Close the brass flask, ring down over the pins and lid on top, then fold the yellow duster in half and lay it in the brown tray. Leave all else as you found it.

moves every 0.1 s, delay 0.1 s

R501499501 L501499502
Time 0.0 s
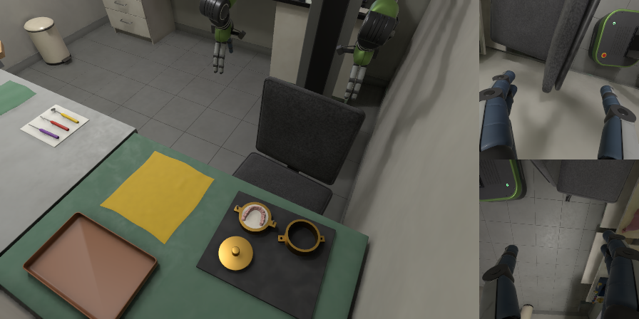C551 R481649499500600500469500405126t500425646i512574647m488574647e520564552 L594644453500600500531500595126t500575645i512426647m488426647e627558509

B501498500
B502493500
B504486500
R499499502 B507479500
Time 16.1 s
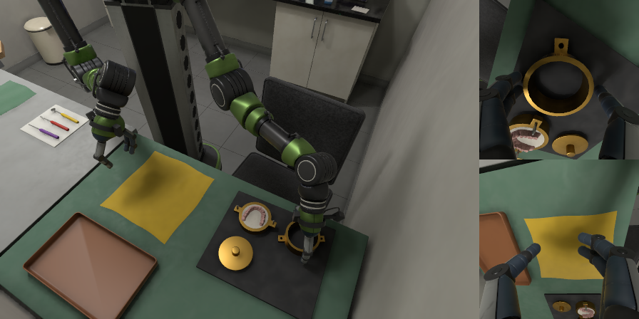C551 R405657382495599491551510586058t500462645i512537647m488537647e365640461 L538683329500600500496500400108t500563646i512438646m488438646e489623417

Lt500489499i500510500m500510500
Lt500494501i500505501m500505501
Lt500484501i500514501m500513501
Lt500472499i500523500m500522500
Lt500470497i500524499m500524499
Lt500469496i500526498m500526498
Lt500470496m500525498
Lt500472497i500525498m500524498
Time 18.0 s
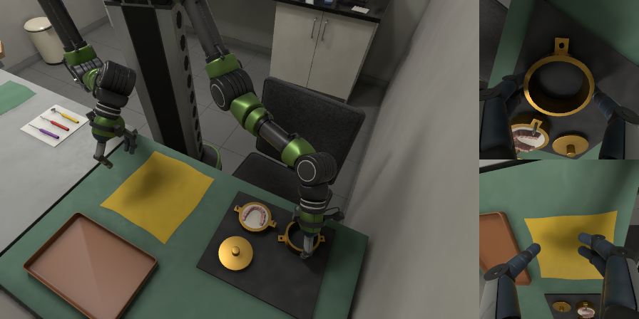C551 R405657382495599491551510586058t500462645i512537647m488537647e365640461 L538683329500600500496500400088t500553645i512448647m488449647e489623417

L497455502
L494452503500502500500
L485459507500505500500
L475469512500509500500
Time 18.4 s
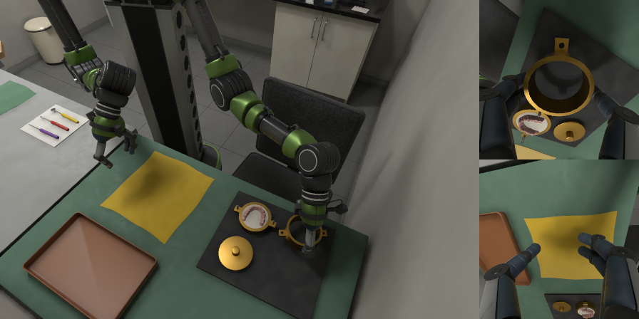C551 R405657382495599491551510586058t500462645i512537647m488537647e365640461 L538672329500600500495500400088t500553645i512448647m488449647e488623418

L462482518500514500500
L453490523500518500500
L447495526500520500500
L445498527501521500500
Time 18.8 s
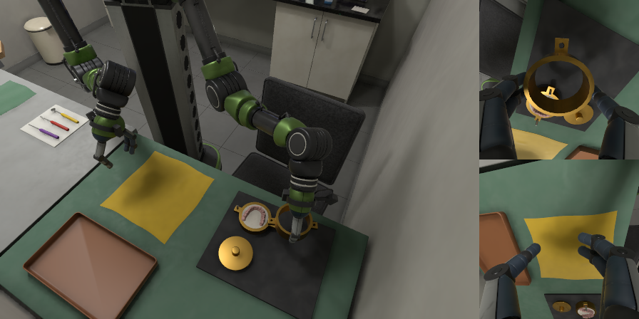C551 R405657382495599491551510586058t500462645i512537647m488537647e365640461 L528665334500600499483500401088t500553645i512448647m488449647e484628422

L444499527501521500500
L446500526500520500500
L461499520500515500500
L477499512
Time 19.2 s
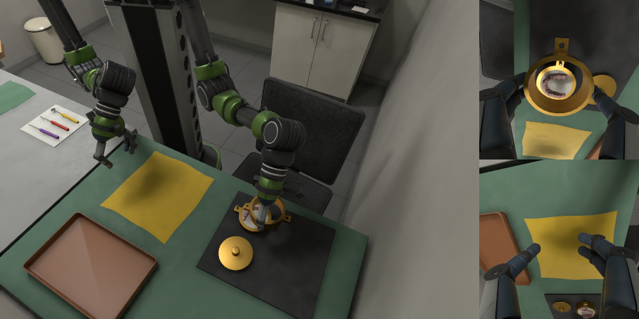C551 R405657382495599491551510586058t500462645i512537647m488537647e365640461 L511665342501600500461500408088t500553645i512448647m488449647e476635430

hold
hold
hold
L498497501500500501500
